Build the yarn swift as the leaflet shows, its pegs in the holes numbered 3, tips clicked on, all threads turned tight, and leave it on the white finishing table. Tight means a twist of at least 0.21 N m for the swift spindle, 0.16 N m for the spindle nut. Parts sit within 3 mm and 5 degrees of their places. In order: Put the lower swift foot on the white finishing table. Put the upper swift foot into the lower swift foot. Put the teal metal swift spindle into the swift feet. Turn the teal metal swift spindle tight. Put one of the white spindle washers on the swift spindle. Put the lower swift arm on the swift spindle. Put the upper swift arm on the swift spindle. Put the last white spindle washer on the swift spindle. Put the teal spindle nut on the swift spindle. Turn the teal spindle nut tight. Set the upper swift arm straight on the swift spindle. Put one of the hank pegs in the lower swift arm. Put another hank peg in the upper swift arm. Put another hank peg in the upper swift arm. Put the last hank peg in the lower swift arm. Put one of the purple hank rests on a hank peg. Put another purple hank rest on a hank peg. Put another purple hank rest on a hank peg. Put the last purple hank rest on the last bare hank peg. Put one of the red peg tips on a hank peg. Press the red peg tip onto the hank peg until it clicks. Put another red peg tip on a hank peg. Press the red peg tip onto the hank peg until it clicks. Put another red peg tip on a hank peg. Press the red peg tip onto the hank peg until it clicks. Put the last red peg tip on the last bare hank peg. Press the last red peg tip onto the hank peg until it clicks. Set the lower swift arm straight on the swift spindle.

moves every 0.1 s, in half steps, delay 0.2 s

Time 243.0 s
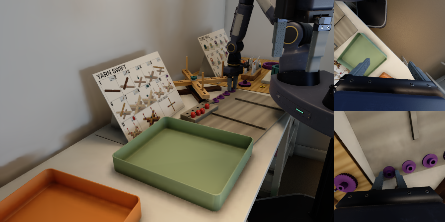C525 R581629596500600500420500440032e593494585 L559536385500600500516500401110e635469399

hold
hold
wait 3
R502480499
R502458499e526466481
R502436499e540452470
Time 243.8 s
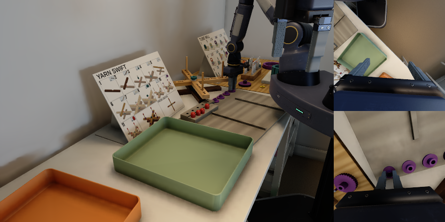C525 R581629596500600500420500440018e593494585 L559536385500600500516500401110e635469399

R503428498
R502420499
R502420499
R502420499
R501418502
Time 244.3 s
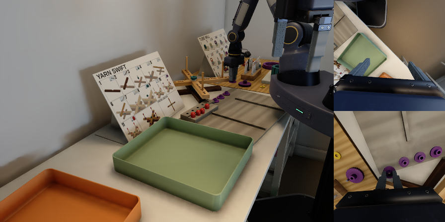C525 R581614596500600500420500440018e602482577 L559536385500600500516500401110e635469399

R490410510
R477406523
R455414544
R436424561
R422442572
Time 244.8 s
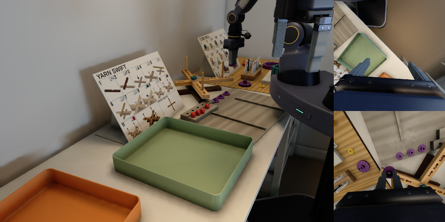C525 R578589599500600500420500440018e615471563 L559536385500600500516500401110e635469399

R415458580
R415474580
R413484581
R410494583
R412502582
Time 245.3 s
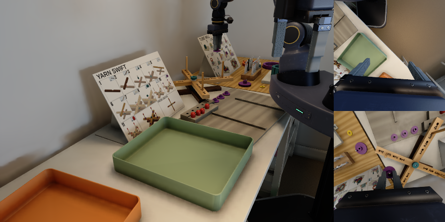C525 R559577616500600499420500440018e606477570 L559536385500600500516500401110e635469399

R412512582
R416520578
R428530567
R443536553
R462538536
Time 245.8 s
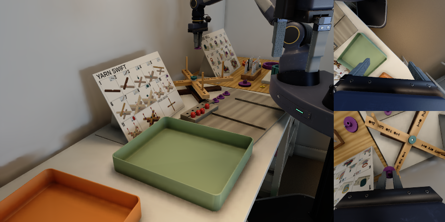C525 R535578638501600499420500440018e587498584 L559536385500600500516500401110e636469399

R482532519
R493518508
hold
hold
R503498498
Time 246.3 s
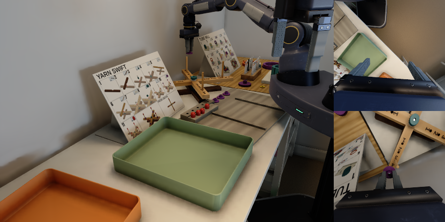C525 R526587647500600499420500440018e578515590 L559536385500600500516500401110e636469399

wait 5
R503496498
hold
hold
hold
hold
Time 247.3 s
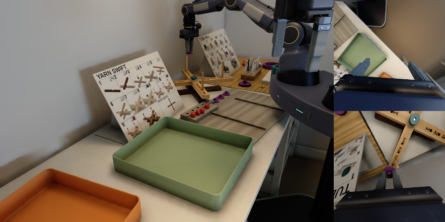C525 R526587647500600500420500440018e578515590 L559536385500600500516500401110e636469399

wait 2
R492498483
R483500470
R480500467501498502500
R486502475
R494504485
R498508494500500500500
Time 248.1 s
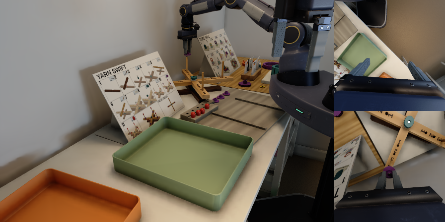C525 R522587642500600500420500439018e577513588 L559536385500600500516500401110e636469399

R503510498
R503512498
R504518499
R502524499
R502528499
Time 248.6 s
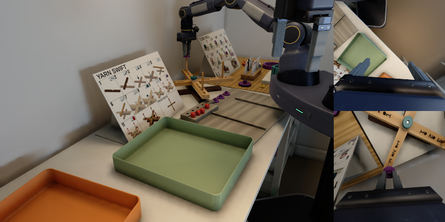C525 R522590641500600500421500439018e576513588 L559536385500600500516500401110e636469399

R502526499e502514509
R503516500
hold
hold
hold
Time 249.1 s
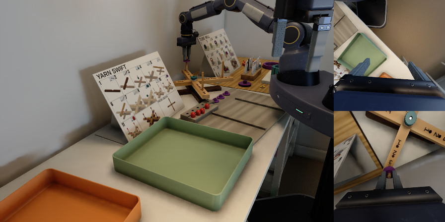C525 R522597641500600500421500439018e576516589 L559536385500600500516500401110e636469399

R503514498
R503530498
R502544499
R502550499
R502546499
R503538498
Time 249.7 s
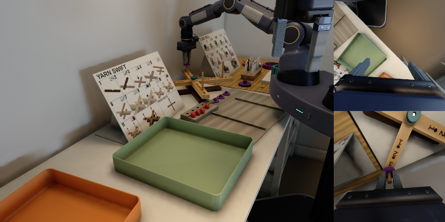C525 R522605641500600500421500439018e575520590 L559536385500600500516500401110e636469399

R502526499
R503520498500500500512
R502508499
R502502499
hold
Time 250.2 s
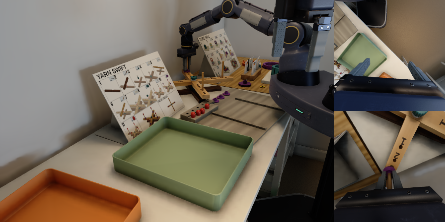C525 R522613641500600500421500439018e574523591 L559536385500600500516500401110e636469399

hold
hold
hold
hold
R502476499
R502452499
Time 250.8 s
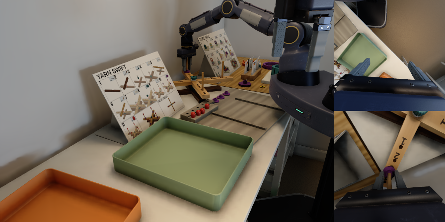C525 R522613641500600500421500439030e574524591 L559536385500600500516500401110e636469399

R502428499
R505418496
R507412490
R512420476500500500503
R524440442
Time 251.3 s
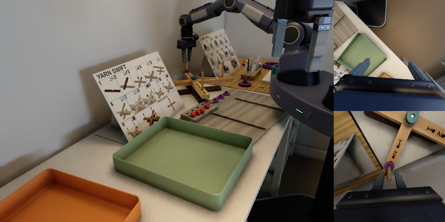C525 R522598641500600500421500439030e576517589 L559536385500600500516500401110e636469399

R538466408
R549488385
R551504379
R551516379
R551522379
